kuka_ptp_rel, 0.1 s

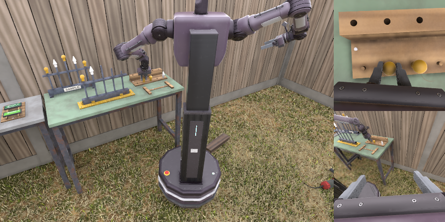R joints 46 136 -82 107 -8 78 -127, 265 -486 1184, 45 74 -49, 86 -52 0, 110. L joints 18 59 -41 88 -46 -37 -72, 490 396 821, 33 13 -93, 37 -93 0, 27. Torso joints 829. Base. Camera -1188 164 1615, 83 1 -56, 1 -100 0

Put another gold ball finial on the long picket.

L: PTP_REL {A1 0.15, A2 0.91, A3 0.75, A4 1.54, A5 -1.81, A6 -0.16, A7 1.52}
L: GRIP(0.0)
